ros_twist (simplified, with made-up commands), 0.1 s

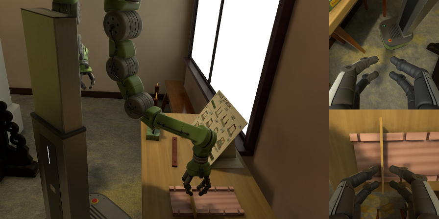R 132 -596 88, 0 -1 -100, 72 -69 0, 22, tips 18 -19 147, 18 19 147, -18 19 147, -18 -19 146. L 352 463 158, -17 -49 -85, -94 34 0, 24, tips 19 20 146, 18 -20 147, -18 -20 146, -18 20 147. Base. Camera -624 -1000 842, 71 56 -43, 65 -75 8

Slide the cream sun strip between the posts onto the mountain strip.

right_twist: {linear: {x: -0.014, y: 0.006, z: -0.096}, angular: {x: 0.00, y: 0.00, z: 0.00}}
right_gripper: {position: 0.022}
right_thumb: {thumb_x: 0.000, thumb_y: 0.000, thumb_z: 0.000}
right_index: {index_x: 0.000, index_y: 0.000, index_z: 0.000}
right_middle: {middle_x: 0.000, middle_y: 0.000, middle_z: 0.000}
right_ring: {ring_x: 0.000, ring_y: 0.000, ring_z: 0.000}
left_twist: {linear: {x: 0.000, y: 0.000, z: 0.000}, angular: {x: 0.00, y: 0.00, z: 0.00}}
left_gripper: {position: 0.024}
left_thumb: {thumb_x: 0.000, thumb_y: 0.000, thumb_z: 0.000}
left_index: {index_x: 0.000, index_y: 0.000, index_z: 0.000}
left_middle: {middle_x: 0.000, middle_y: 0.000, middle_z: 0.000}
left_ring: {ring_x: 0.000, ring_y: 0.000, ring_z: 0.000}
cmd_vel: {linear: {x: 0.000, y: 0.000}, angular: {z: 0.00}}
